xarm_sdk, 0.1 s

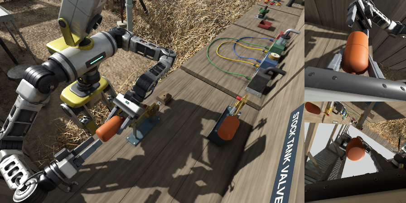R 354 -272 216, 12 99 0, -70 9 -71, 79. L 366 -183 211, -11 -84 -53, -99 12 0, 57. Base. Camera 624 -383 731, -30 58 -76, 84 54 8
right.set_servo_cartesian([353.9, -272.2, 215.9, -90.0, 45.2, -7.0])
right.set_gripper_position(614)
left.set_servo_cartesian([365.6, -183.4, 210.9, 180.0, -58.2, -97.1])
left.set_gripper_position(439)
base.move(0.0, 0.0, 0.0)

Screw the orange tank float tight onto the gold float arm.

right.set_servo_cartesian([356.8, -252.1, 216.0, -90.1, 45.1, -7.0])
left.set_servo_cartesian([365.7, -183.2, 211.0, 179.9, -58.2, -97.0])
left.set_gripper_position(404)
base.move(-0.1, 0.0, 0.0)
